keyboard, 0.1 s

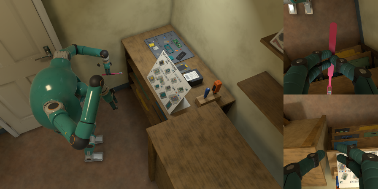R -187 1041 670, 25 97 5, -34 4 94, 22, tips 0 -20 145, 12 19 146, -12 19 147. L -347 1474 1295, 1 100 -1, -7 1 100, 0, tips 0 7 145, 12 -7 146, -12 -6 147. Base. Camera 2275, -2 82 58, 100 3 0

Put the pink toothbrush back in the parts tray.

L> d2 r22 w5 e2
